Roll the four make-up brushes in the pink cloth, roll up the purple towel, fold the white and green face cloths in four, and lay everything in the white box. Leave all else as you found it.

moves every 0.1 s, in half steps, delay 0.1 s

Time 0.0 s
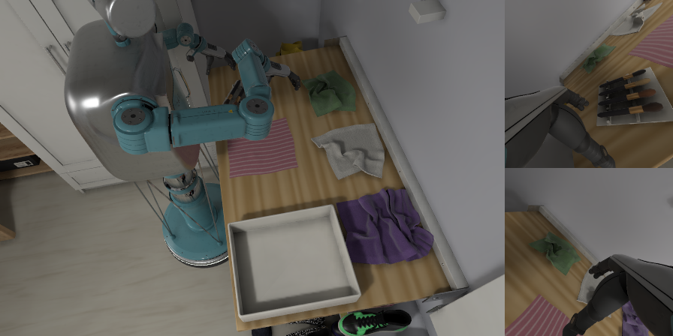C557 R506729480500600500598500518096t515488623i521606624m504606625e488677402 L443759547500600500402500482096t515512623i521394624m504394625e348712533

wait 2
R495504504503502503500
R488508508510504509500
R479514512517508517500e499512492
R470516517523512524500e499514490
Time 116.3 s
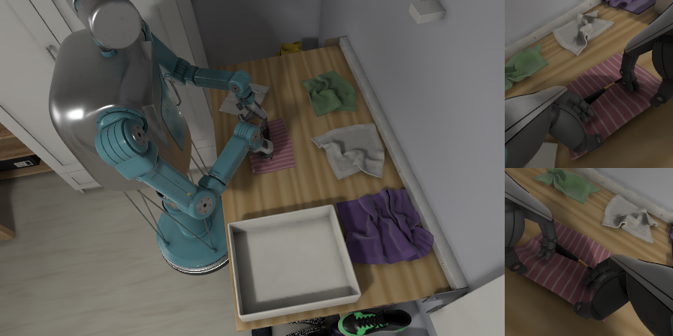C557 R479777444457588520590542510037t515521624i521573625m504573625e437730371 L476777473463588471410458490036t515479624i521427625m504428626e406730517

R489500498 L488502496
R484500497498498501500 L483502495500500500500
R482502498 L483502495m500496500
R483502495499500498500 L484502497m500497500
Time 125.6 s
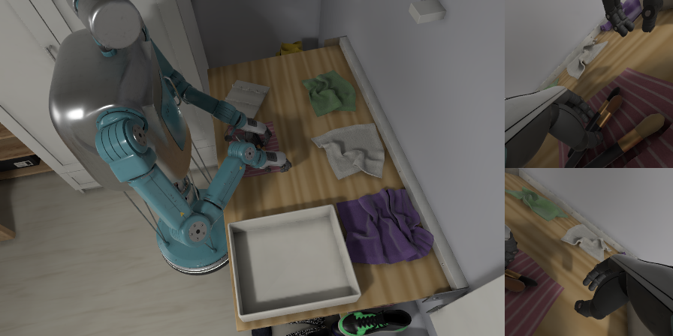C557 R497767419497599513599501513031t515524624i522570625m504570625e436724346 L482783462502600500401502490028t515474624i521431625m504431624e399734506

Lt500492498i500507499m500502500
Lt500497500i500504500m500501501
hold
Lt501498500
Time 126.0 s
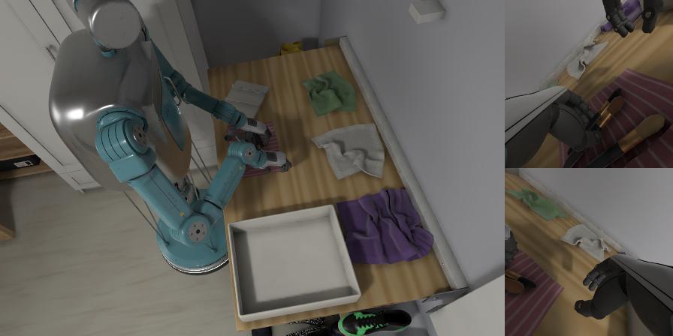C557 R497767419497599513599501513031t515524624i522570625m504570625e436724346 L482783462502600500401502490026t515473624i521432625m504432625e399734506

Lt500502500i500499500
L497502499500504500500
L499502498500510500500t500502501
L499498498500512500500i500501500m500499500
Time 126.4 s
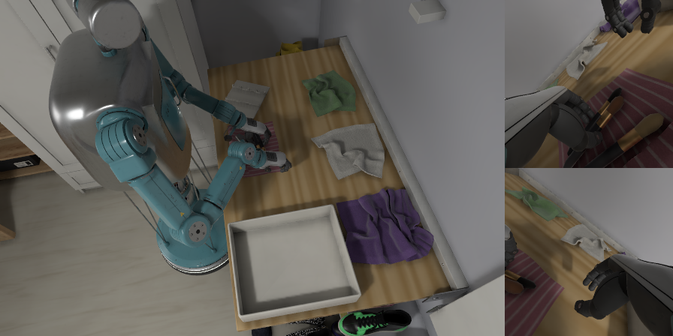C557 R497767419497599513599501513031t515524624i522570625m504570625e436724346 L482783461502600500400502493029t515475624i521431625m504432625e399734507

L500498500501514502500
L500500500500514500500
L502500499500514500500
L500500500500514500500t500499499
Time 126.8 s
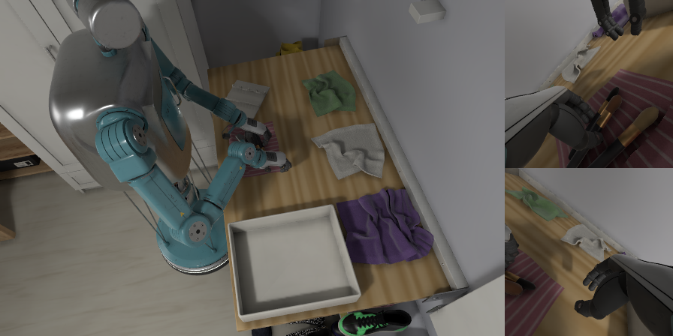C557 R497767419497599513599501513031t515524624i522570625m504570625e436724346 L482782461502600500400502504030t515476625i521431625m504431625e400733510

L500500500500514500500t500498499i500502500
L499500498500514500500
L499500498500514500500
L500502500500512500500t500498500
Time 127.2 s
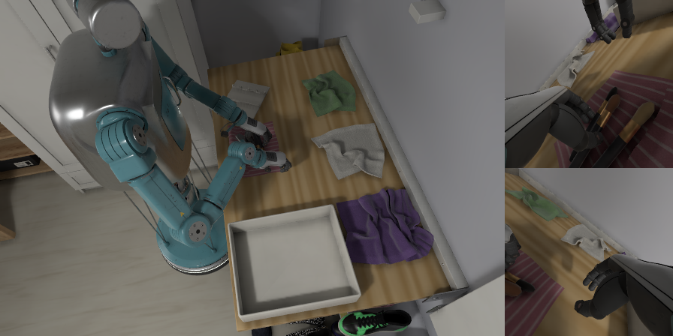C557 R497767419497599513599501513031t515524624i522570625m504570625e436724346 L482782461502600500401502514029t515476624i521431626m504431625e402732513

hold
Lt500498500
hold
Lt500498500
hold
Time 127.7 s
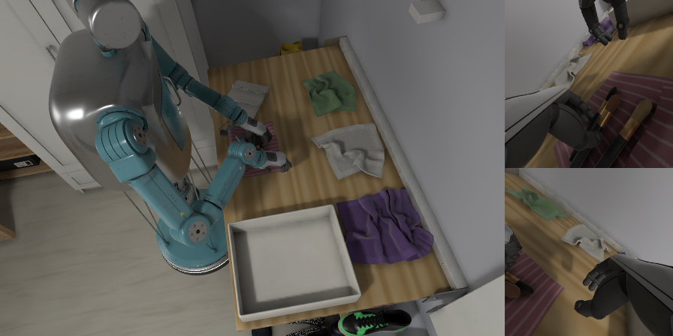C557 R497767419497599513599501513031t515524624i522570625m504570625e436724346 L482782461502600500401502515029t516475625i521431626m504431625e402732514

L500502500501504502500
L500502500501510502500t499497499i501502499
L498502501500512500500
L498502501500512500500
L499502498498512501500i500503500
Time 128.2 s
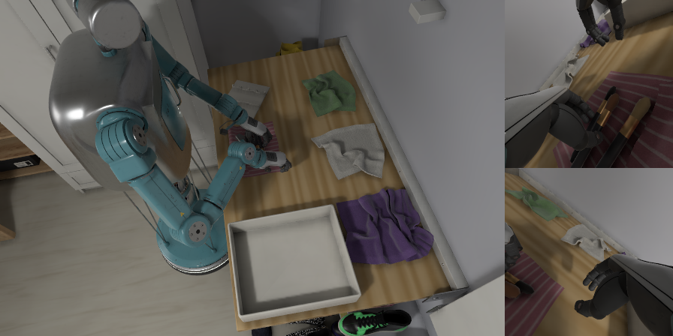C557 R497767419497599513599501513031t515524624i522570625m504570625e436724346 L482782461502600500402502521029t516475624i522430625m504431625e403731516

L500502500498510501500i500504500
L500502500500506500500
Lt499498500
Li499504499
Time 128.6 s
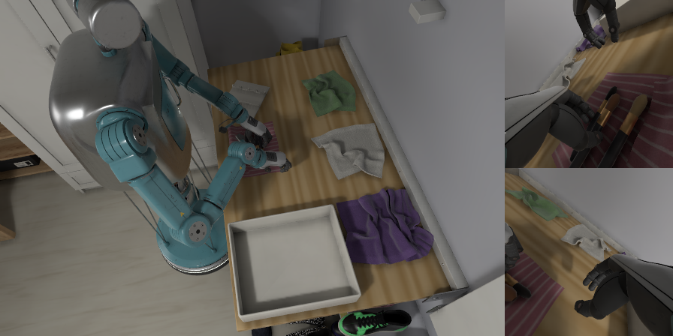C557 R497767419497599513599501513031t515524624i522570625m504570625e436724346 L482782461502600499404502527028t515475624i522431626m504431625e404730518

hold
Li499504499
hold
Lt499502500i500499500m500496500
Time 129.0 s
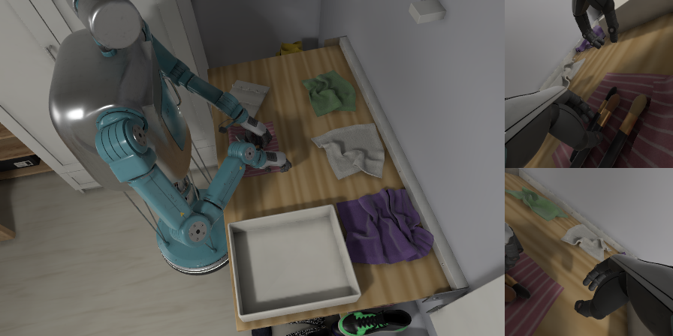C557 R497767419497599513599501513031t515524624i522570625m504570625e436724346 L482782461502600499404502527029t515475625i521432625m504431625e404730518

Lt499503500
Li500498499
Lt499502499
Lt500501500i500498500
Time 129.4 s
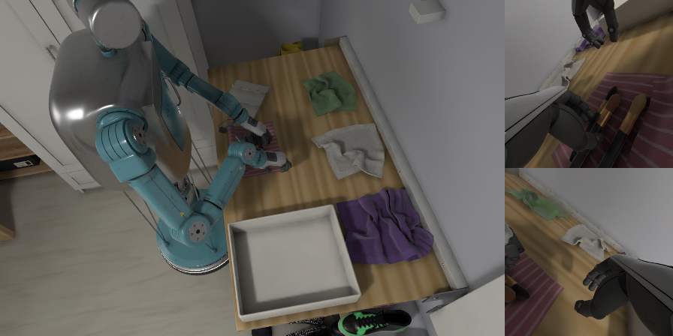C557 R497767419497599513599501513031t515524624i522570625m504570625e436724346 L481783461501600500404501527034t514478624i521430625m504427625e404730517

hold
hold
Lt501500500
hold
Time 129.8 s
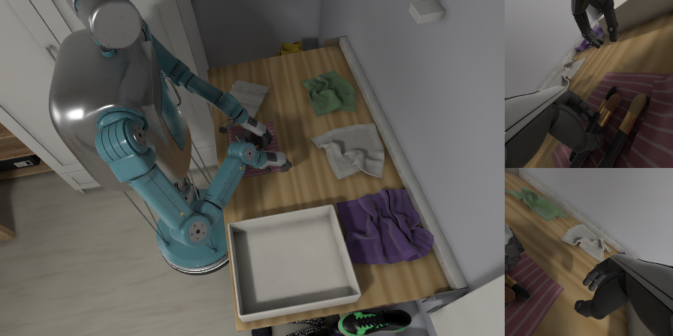C557 R497767419497599513599501513031t515524624i522570625m504570625e436724346 L482783461501600500404502527036t515478624i521428625m504427625e404730517

hold
L500494500
L500488500500498500500t500499500
L500484500500494500500m500501500e504500501
L499482498500490500500i500501500m500502500
L497482499500486500500t500496500i500502500
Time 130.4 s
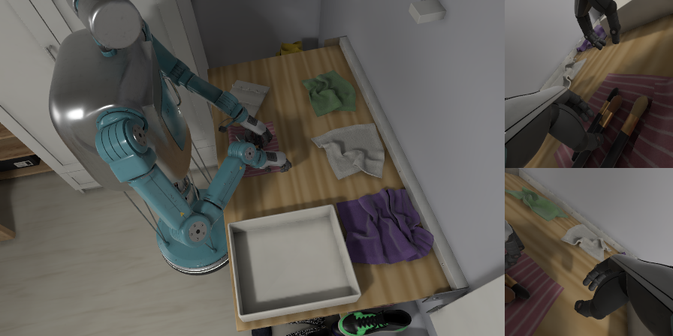C557 R497767419497599513599501513031t515524624i522570625m504570625e436724346 L481780461501600500403502524035t515478624i521428625m504428625e404730517

R500500500 L494486500500484500500t500498500m500502500
L487490498500484500500t500498500
L482490498500482500500t500494499i500504500m500503500
L477492495500482500500t500499500i501500500m499500500
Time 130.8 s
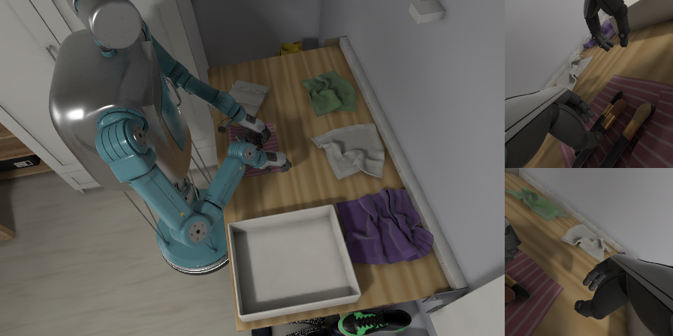C557 R497767419497599513599501513031t515524624i522570625m504570625e436724346 L480777461502600500401502513030t515475624i521430625m504430625e401732514

L476496498500482500500t500496499i500503499m500502499
L478500497500484500500t500501500i500501500m500501500
L480502497500488500500t500498500i500502500
L482504496500490500500t500501501i500500501
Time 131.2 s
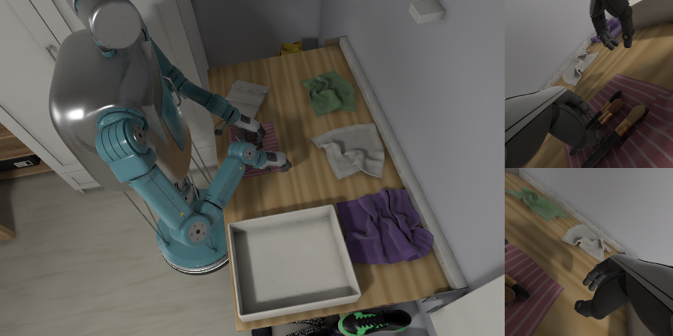C557 R497767419497599513599501513031t515524624i522570625m504570625e436724346 L475777460502600499400502501025t515472624i521433625m504432625e396734511

L482508496503492501500t500499500
L484510497503494501500t500502500m500501500
L489508498500496500500t500501500i500501500
L493504498
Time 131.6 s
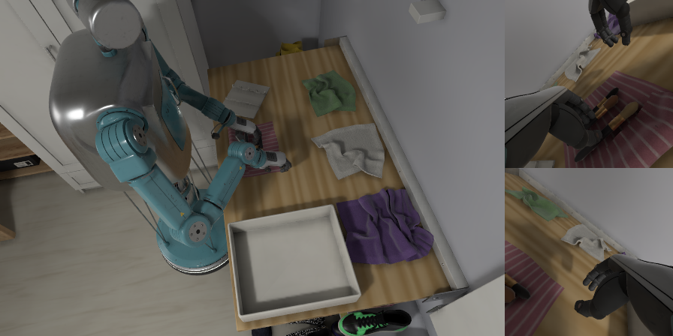C557 R497767419497599513599501513031t515524624i522570625m504570625e436724346 L471778460501600501400501496025t515473624i521432626m504432625e393734509

hold
hold
hold
L500504500
L500508500500498500500i500501500
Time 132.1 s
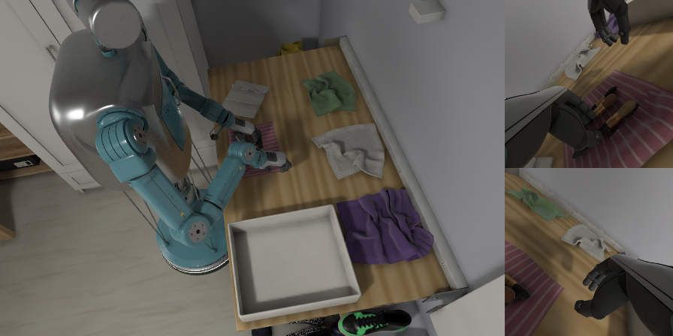C557 R497767419497599513599501513031t515524624i522570625m504570625e436724346 L471778459501600500400501495025t515473624i521433626m504433625e393734509

L499512498m500501500
L497516499500498500500m499500500
L497518497500498500500t500499500m500501500
L497516497
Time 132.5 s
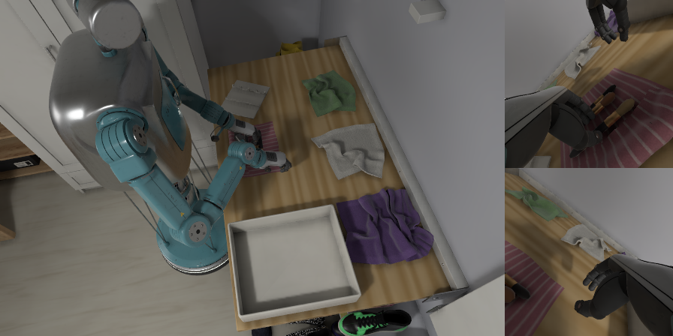C557 R497767419497599513599501513031t515524624i522570625m504570625e436724346 L471782459501600500400501493024t515473624i521434626m504433625e392734508

L497512497500498500500
L497510499
hold
hold
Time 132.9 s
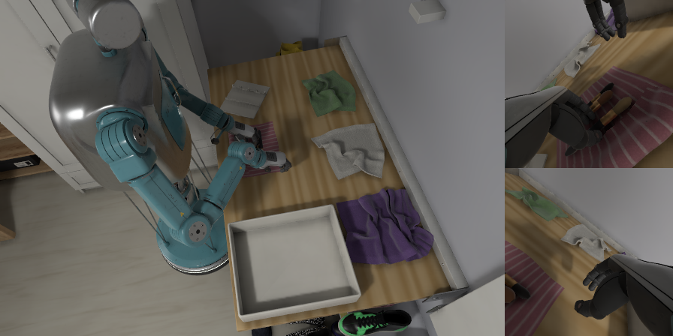C557 R497767419497599513599501513031t515524624i522570625m504570625e436724346 L470783459502600500400502492023t515472624i521434626m504434625e391735508

hold
Lt500498500i500503500m500502501
L498508501t500496500i500506500m500504500
Lt500496500
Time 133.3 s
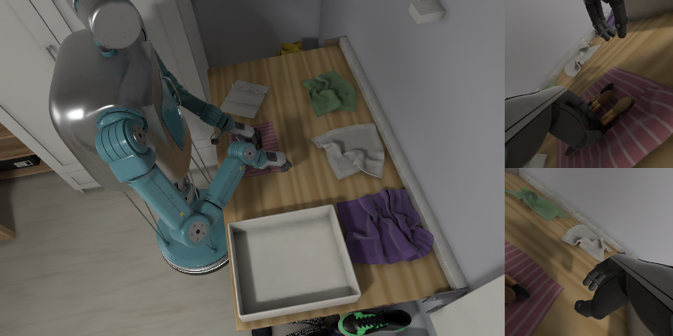C557 R497767419497599513599501513031t515524624i522570625m504570625e436724346 L470783459503600500400503492021t515472624i521436626m504436625e391735507

Lt500496500i500504500m500504500
Lt499500500m500499501
Lt500496499i500504499m500500501
Lt501490497i500508497m500501500
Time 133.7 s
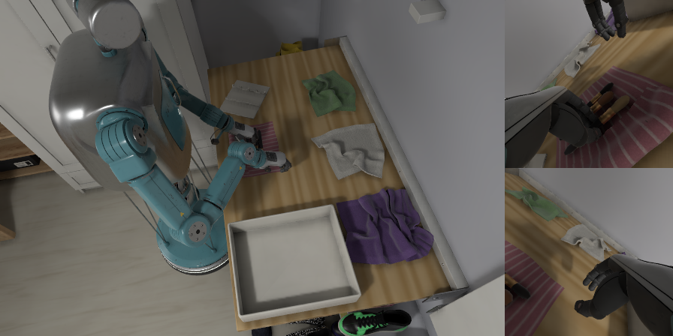C557 R497767419497599513599501513031t515524624i522570625m504570625e436724346 L470783459502600500400502492013t515468624i521440626m504441624e391735507

Lt501485495i499511496m500503499
Lt501487496i499509497
Lt501489497m500503499
hold
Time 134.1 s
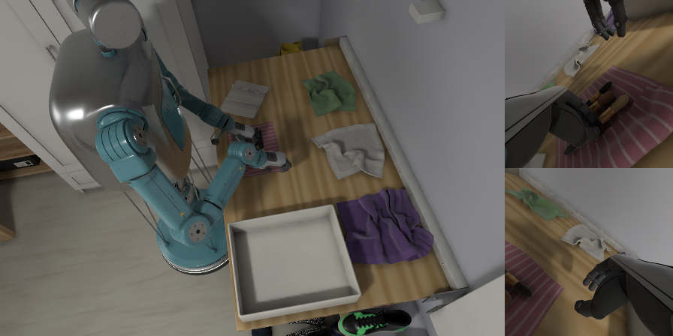C557 R497767419497599513599501513031t515524624i522570625m504570625e436724346 L470783459502600500400502493009t515466623i521442625m504441624e391735507

Lt501490497
Lt501491498i500507498
Lt501493498m500502499
Li500506498
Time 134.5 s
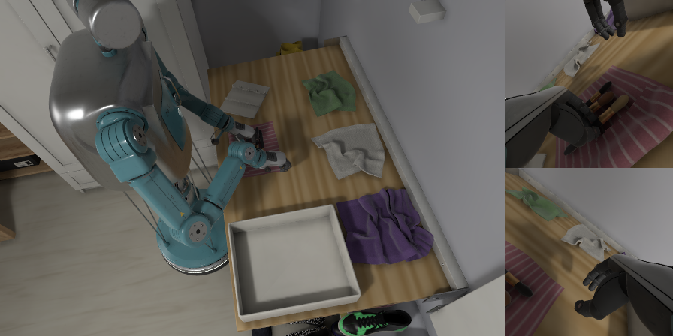C557 R497767419497599513599501513031t515524624i522570625m504570625e436724346 L470783459502600500400502493009t515466624i521442625m504442624e391735507

Lt500494498i500505498m500501499
Lt500495499
Lt500496499i500504499
Lt500494499i499505499
